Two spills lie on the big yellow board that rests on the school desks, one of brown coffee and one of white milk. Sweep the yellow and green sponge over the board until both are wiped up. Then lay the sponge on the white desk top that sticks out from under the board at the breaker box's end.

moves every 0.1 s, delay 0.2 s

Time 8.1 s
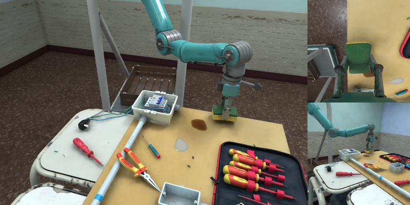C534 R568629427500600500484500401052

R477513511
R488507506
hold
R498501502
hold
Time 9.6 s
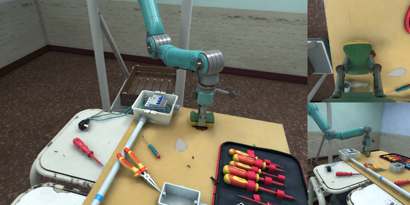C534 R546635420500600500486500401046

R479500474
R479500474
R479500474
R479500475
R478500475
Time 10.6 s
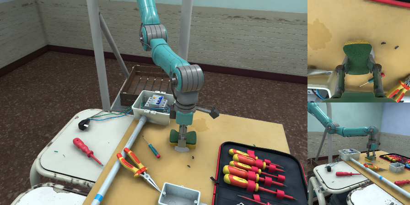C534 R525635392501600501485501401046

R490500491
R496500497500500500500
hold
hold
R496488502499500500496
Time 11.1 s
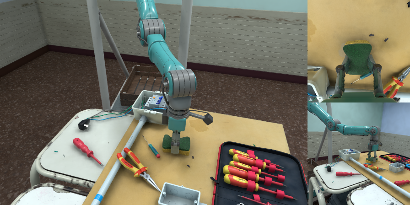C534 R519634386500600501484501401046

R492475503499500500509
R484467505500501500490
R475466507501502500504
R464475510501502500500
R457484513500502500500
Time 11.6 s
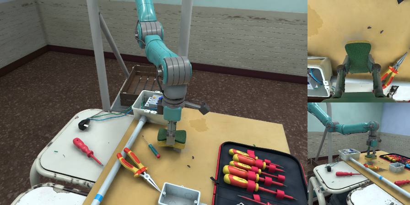C534 R514624388500600500483500401044

R451492514500503500500
R448496515501503501496
R447498515501503501500
R448499515500503500495
R448501515500503500500
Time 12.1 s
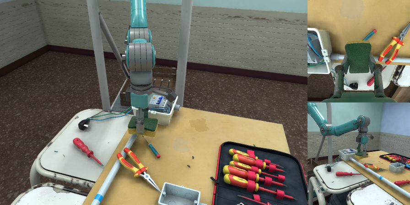C534 R489618394500600500478500402050

R449505514
R455513513500502501500
R462521511
R473526508
R482528506
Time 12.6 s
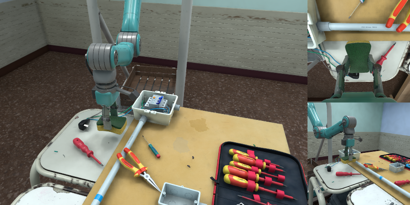C534 R462623402500600500474500403046

R490523504500500500500
R494514502
R497507501
hold
hold
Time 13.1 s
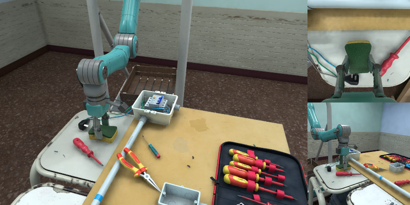C534 R455635403500600500474500403046

hold
R500500502500500500530
hold
hold
hold
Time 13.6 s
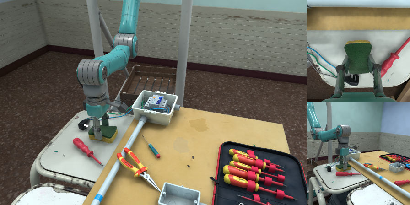C534 R455635403500600500474500403046

hold
hold
R500492500
R500481500
R500471501
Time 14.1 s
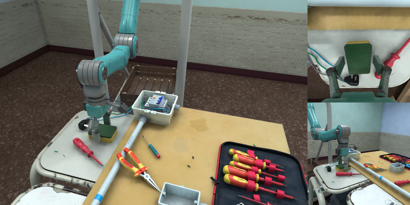C534 R454635404500600500474500403076

R501463501
R500464500
R500472500
R500484501
R500492501
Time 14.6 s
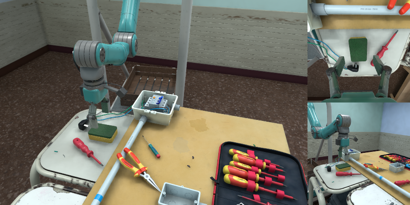C534 R455619403500600500474500403076

hold
R500499501
hold
hold
hold
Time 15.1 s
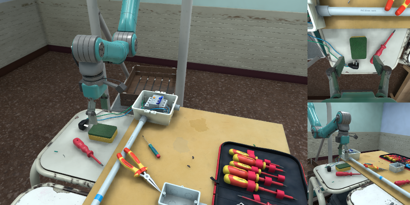C534 R455616403500600500474500403076

R501499501
hold
hold
hold
hold
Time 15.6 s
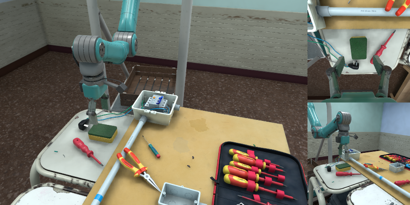C534 R455617403500600500474500403076

hold
hold
hold
hold
hold
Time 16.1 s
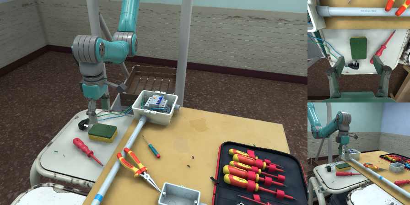C534 R455617403500600500474500403076

hold
hold
hold
hold
hold
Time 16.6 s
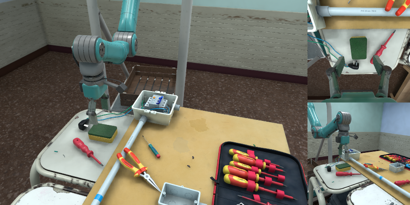C534 R455617403500600500474500403076

hold
hold
hold
hold
hold
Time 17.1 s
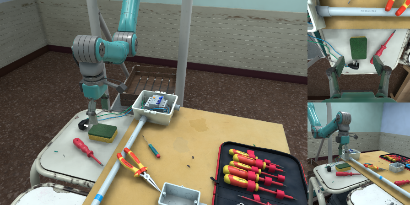C534 R455617403500600500474500403076

done
